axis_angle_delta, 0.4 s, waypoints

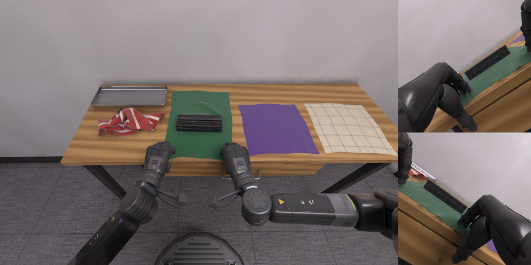R 409 -85 841, 64 15 -75, 75 11 66, 54, tips 6 -20 119, 21 48 125, 4 49 125, -13 51 122, -28 53 110. L 414 97 841, 65 -14 -75, -74 10 -66, 54, tips 6 21 118, 21 -48 124, 4 -49 125, -12 -51 121, -28 -53 110. Base. Head 0 50. Camera 85 0 1378, 61 0 -79, 0 -100 0

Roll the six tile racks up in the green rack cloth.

right position: 1.5 -0.1 -0.6; rotation: -0.15 0.99 0.06 5.7; gripper: 5.3; thumb: 0.0 0.0 0.0; index: 0.0 0.0 0.0; middle: -0.1 0.1 0.1; ring: 0.0 0.0 0.0; little: 0.0 0.0 0.0
left position: 1.5 0.0 -0.5; rotation: 0.15 0.99 -0.01 5.7; gripper: 5.4; thumb: 0.0 0.0 0.0; middle: 0.0 0.0 0.0; little: 0.0 0.0 0.0
base: 0.0 0.0 0.0
